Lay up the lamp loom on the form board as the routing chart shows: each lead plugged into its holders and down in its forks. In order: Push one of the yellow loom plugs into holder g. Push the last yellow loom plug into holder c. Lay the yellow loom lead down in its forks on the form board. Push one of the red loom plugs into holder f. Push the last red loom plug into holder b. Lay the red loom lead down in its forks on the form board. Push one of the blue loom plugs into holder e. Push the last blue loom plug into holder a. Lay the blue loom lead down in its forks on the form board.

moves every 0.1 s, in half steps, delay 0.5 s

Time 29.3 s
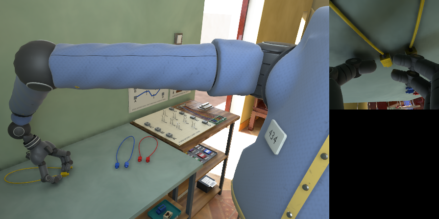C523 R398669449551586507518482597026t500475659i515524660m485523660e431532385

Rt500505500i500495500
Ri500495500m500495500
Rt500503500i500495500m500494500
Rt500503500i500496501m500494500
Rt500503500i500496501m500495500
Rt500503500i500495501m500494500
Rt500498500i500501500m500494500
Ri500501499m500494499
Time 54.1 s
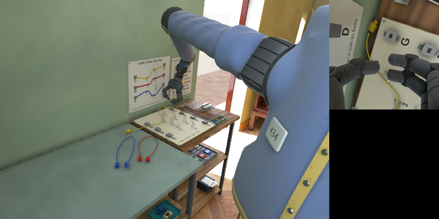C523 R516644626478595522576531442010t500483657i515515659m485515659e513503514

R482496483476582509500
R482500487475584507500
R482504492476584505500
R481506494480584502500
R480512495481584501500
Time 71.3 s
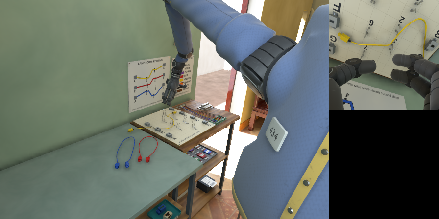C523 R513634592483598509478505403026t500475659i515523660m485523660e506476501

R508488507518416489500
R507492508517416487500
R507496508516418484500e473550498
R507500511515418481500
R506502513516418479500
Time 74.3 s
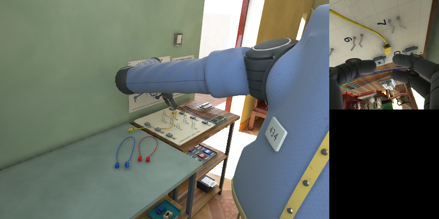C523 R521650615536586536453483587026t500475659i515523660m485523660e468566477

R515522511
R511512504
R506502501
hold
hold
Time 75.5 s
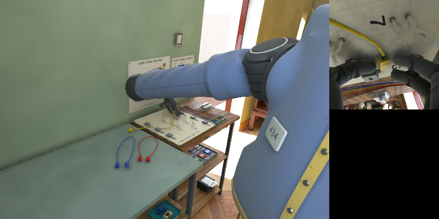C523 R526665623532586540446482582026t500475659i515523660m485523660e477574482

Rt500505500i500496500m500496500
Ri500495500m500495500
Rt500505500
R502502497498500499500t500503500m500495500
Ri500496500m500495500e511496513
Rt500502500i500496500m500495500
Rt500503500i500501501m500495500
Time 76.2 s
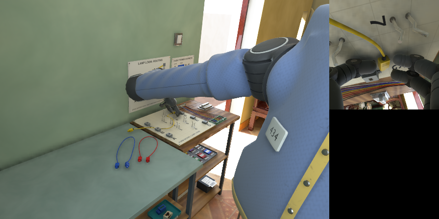C523 R526665623532586540446482582022t500478658i515523660m485521660e477574482

Rt500503500m500495500
Rt500503500m500495500
Rt500499500m500495500
Rt500500499i500500501m500500499
Rt500503498i500498500m500499499
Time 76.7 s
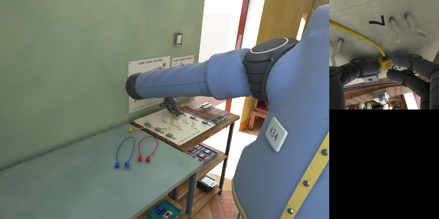C523 R526665623531586539446482582014t500482658i515521659m485515660e477573483

Rt500507497i500495499m500497498
Rt500507497i500494499m500496498
Rm500496498
Ri500493499
Rt500505497
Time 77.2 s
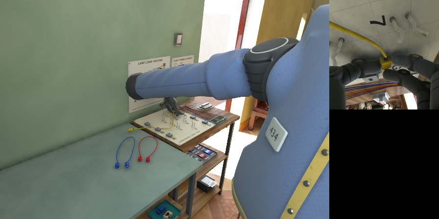C523 R526665623532586539446482582010t500484658i515522659m485509659e477573483

hold
Rm500497499
R502498497500500500500
R502488497t500506496
R501476498501502503500
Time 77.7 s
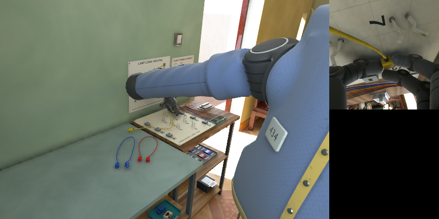C523 R526665623532586539446483582004t500487658i515521658m485507658e477573483

R501464503507508511500t500504497i500496499m500499500
R500458507513518521500
R498466512520528534500
R498476520525536544500
R498482524524540551500t500505497i500495499e506440526
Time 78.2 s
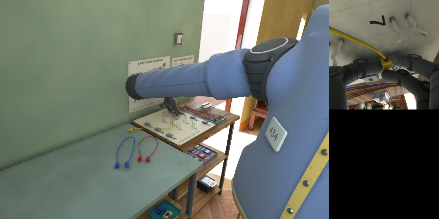C523 R526664623531586539446482582004t500487658i515520659m485506658e476572483

R498482524522540554500t500506496m500498499e512432532
R498484524520540558500t500507496i500494499e522436538
R497486521517540558500e531436543
R496490523512538560500m500497499e543436550
R496494523509536561500i500493498e557438558
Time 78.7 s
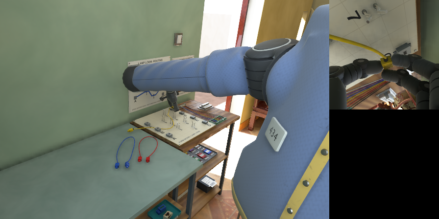C523 R525657627516586548475457587004t500487658i515520659m485506659e474559485

R495498525506536561500
R495500525503534564500
R495500525500532564500
R496502523496530564500m500496498e604468569
R494502522493528565500e614476567
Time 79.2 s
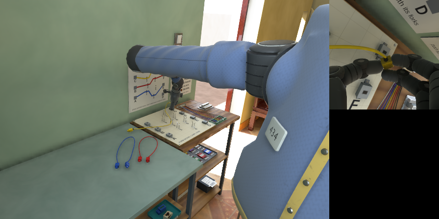C523 R523654635491581559534447578004t500487659i515520659m485506659e481540496

R496500523491526564500e620488564
R496498519491520552500
R498498512492512539500
R497496505497504521500t500507496i500494498m500498498
Rt500506497i500495499m500498499
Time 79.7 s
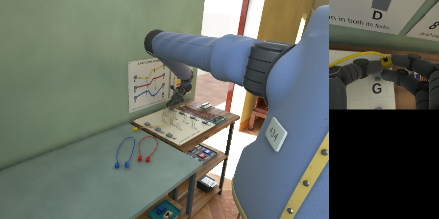C523 R520655642467568565579482559003t500487659i515520659m485505659e502528511

R502496497499500502500
hold
hold
hold
hold
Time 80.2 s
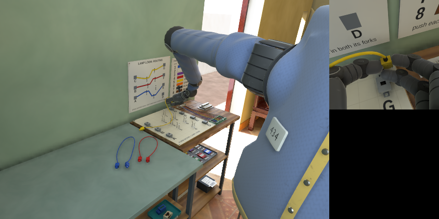C523 R518656646453558567586515548003t500487659i515520659m485505659e517527518

R500498496
hold
R500498496
hold
hold
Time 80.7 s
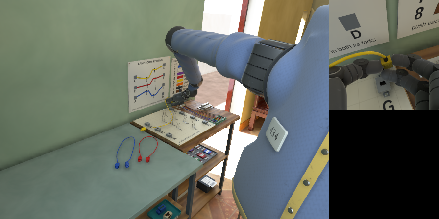C523 R519656646453558567587516548003t500487659i515520659m485505659e517527518

hold
R501496494494498494500
R502498488485498489500
R500498484478498485500
R503498483478498483500
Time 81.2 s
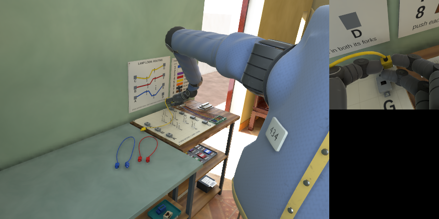C523 R519656646453558567587516548003t500487659i515520659m485505659e517527518

R500498484476498482500t500506496i500494498
R503500483476498482500t500507496m500497498
R502498485477498484500t500508495i500493498m500496498
R501498487482498487500
R502502492489498491500
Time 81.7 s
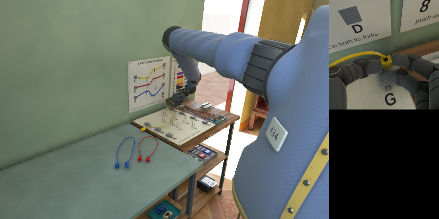C523 R519657643458570557587513547003t500487659i515520659m485505659e513526516

R500508496t500506497i500494499m500498499
R501508498
R501506498
R499506497t500506496
R499510497t500507496i500494498m500497498
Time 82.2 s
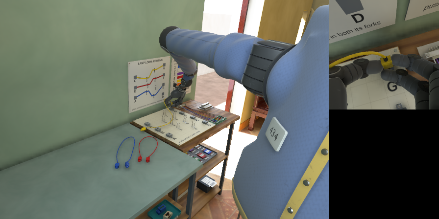C523 R519658640467584544588510546003t500487659i515520660m485505659e511526515

R502510497497500498500t500507495i500493497
R507506495494500494500t500508495i500492497m500497499
R509504492492500493500e521508512
R509502492491500492500
R509502492491500492500
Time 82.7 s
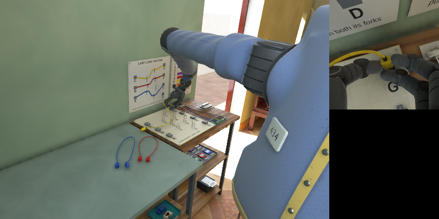C523 R518660640468584543588510546002t500487659i515520660m485504658e512528516

R510500490493500492500
R509500492496500495500
hold
hold
hold
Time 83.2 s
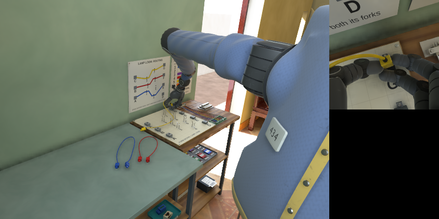C523 R520662639473589537589508546001t500488658i515520660m485502657e512528516

hold
R502498497501506498500
R499494497502510501500
R496492500492510507500
R497490501481506512500t500505498i500493498m500501501
R501492503478504518500t500504498i500494498
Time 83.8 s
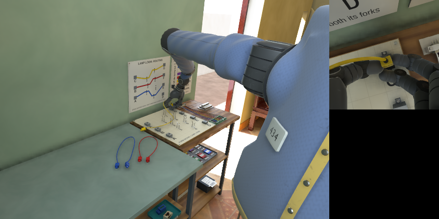C523 R520662639475590536589506546001t500488658i515520660m485502657e512529516

R503496499480502519500m500502501
R504498498487500511500m500501500
R502500497t500505497m500499500
R498500496498500503500m500499500
R503500499501500503500t500503498i500495498m500501501
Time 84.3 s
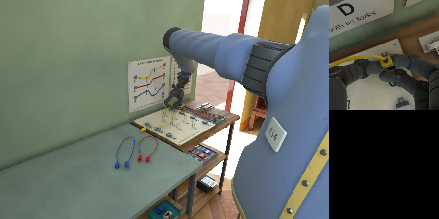C523 R520661639474591532591512539001t500488659i515521661m485502658e517528518

R504504498504500500500t500504498m500501500
R503504495508500498500i500494498
Rt500506497i500494498m500499500
Ri500493498
Rt500507496i500493497m500498499
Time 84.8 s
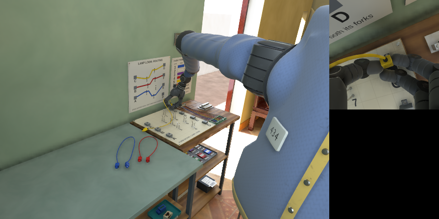C523 R519661640466591523590524536001t500488659i515520661m485503658e531531523

Rt500508496i500492497m500498499
hold
R503500495
R503498495
R502498497
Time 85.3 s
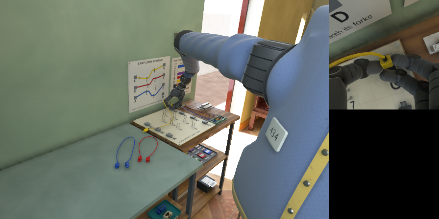C523 R519662640467591527590522537001t500487659i515520660m485503658e528530522

R502500497
hold
R503502495
hold
hold
R503500495496500495500
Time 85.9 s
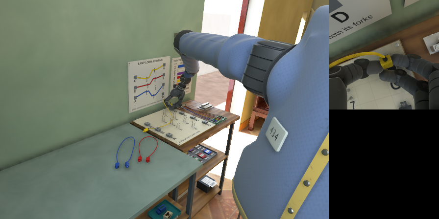C523 R519662640467591527590522537001t500488659i515520660m485502658e527530522

R503498495492500491500
R504498493488500489500
R505498491488500489500
R508496491488500489500
R509496489488500489500
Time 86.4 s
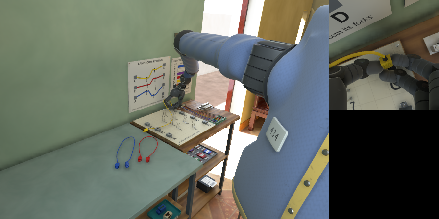C523 R519662640467591526590522537001t500488659i515520660m485502657e528531522

R509496489490502490500
R509496489492502491500
R509496489
hold
hold
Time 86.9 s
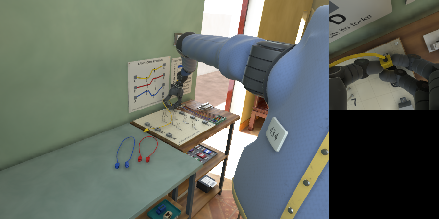C523 R519662640476595518592517535001t500488659i515520661m485502658e531533523

hold
hold
hold
hold
hold
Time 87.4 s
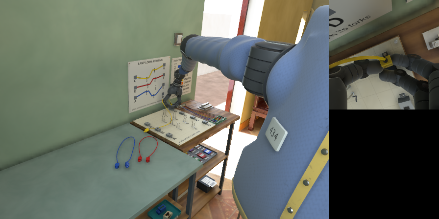C523 R519662640482598512593513534001t500487659i515520661m485502658e536535524

R512496486
R513498485
R512498484
R509498484
R508500486e517504503
R508502486e519504504
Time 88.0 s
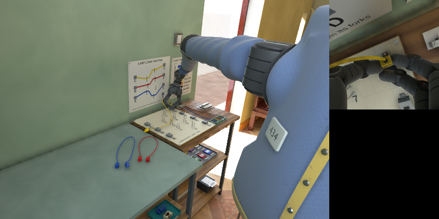C523 R519662640482598512593513534001t500487659i515520661m485502658e535535524

hold
hold
hold
R504496493t500512493i500489496m500496498
R501492494501500503500t500516490i500486494m500493496
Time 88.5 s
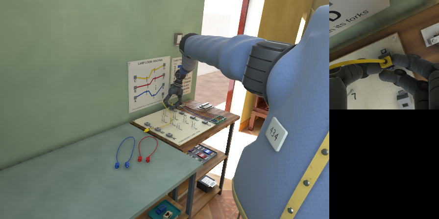C523 R520662639482598512593513534001t500487659i515519660m485502658e534533524

R501494494505502507500
R500494493511504513500t500516489i500485493m500494496
R498494492513502517500t500513492i500487495m500496498
R499496490512502519500t500509494i500489496m500498499
R502498492509500512500t500508495i500490497m500499500
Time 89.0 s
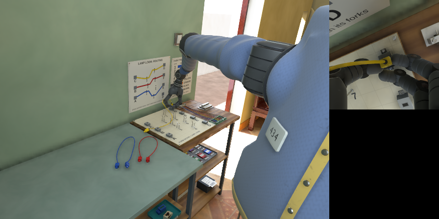C523 R520662639482598512593513534000t500488659i515520660m485501657e534533524

R503498495
R502496497500500500500
hold
R501496494
hold
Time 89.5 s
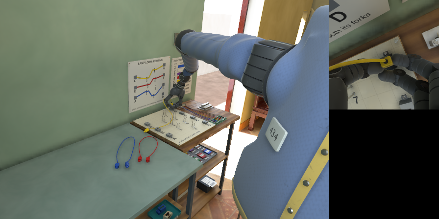C523 R519661639470593522592522533000t500489659i515520661m485500657e529530523

hold
hold
R502496492
hold
R502496492
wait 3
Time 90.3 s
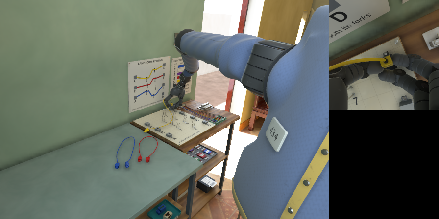C523 R519661639470593522592522534000t500489659i515520661m485501658e529529522

R500498496504500505500
R500498496508502509500
R500496496508502509500
R499496495508500507500
hold
hold
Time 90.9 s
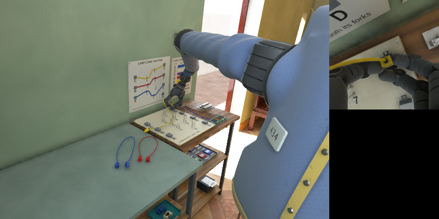C523 R519661639468592523591523534000t500489659i515520661m485501658e528529522

hold
hold
R500498496499500502500
hold
R502500497
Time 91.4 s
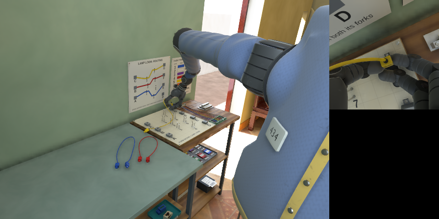C523 R519661639464589528590525535000t500489659i515520661m485501658e526528521

R500500496
R503502495
R501504494
R501504494i500490496m500498499
R501504494t500510494i500489495m500497498
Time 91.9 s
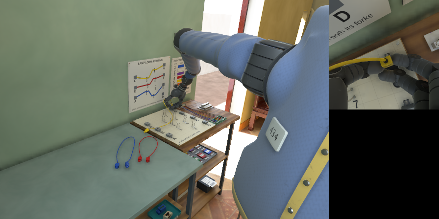C523 R519661639463589528590526535000t500489659i515520661m485501658e527528522

Rt500512492i500487494m500496497
Rt500513492i500486494m500495497
Rt500514490i500485493m500494496
Rt500516490i500484493m500493496
R504502493498500499500
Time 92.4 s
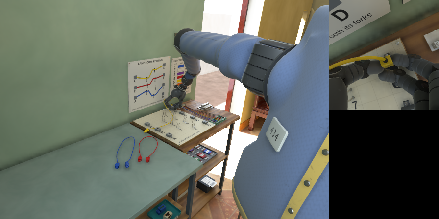C523 R519662639464589528590526535000t500489659i515520661m485501658e528529522

hold
R505502491497500498500
R506502490497500498500
R508504491497500498500
R508504491
R508502491498500499500
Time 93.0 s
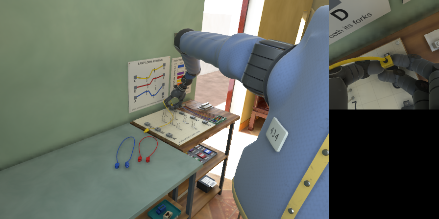C523 R519662639464589528590526535000t500489659i515520661m485500657e528529522

hold
hold
R509502489497500498500
R510504490
R510504490497502498500
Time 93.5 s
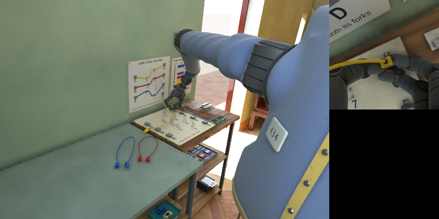C523 R519662639465590526591525534000t500489659i515520660m485499657e528529522

R510504490496502495500
R509506492
R508506493
R508506493
hold
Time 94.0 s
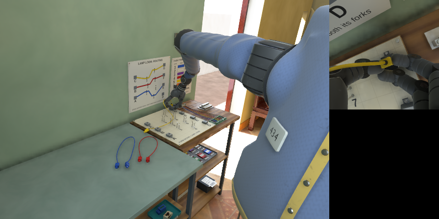C523 R519663639466591525591524534000t500489659i515520660m485499657e528529522

hold
Rt500514490i500485494m500496496
R510504494t500506495i500490497m500505500
Rt500496499i500495500m500512502
R508502493t500493500i500497500m500512502
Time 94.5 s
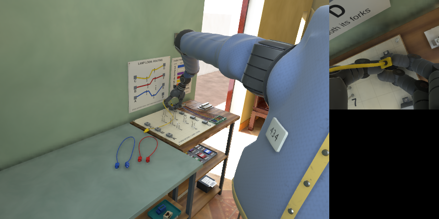C523 R519663638468592524591523534000t500489659i515520660m485499657e529530522

R506500494t500494500m500516504
Rm500516504
Rt500498499m500515504
Ri500499500m500513504
R503500495t500501500m500510505
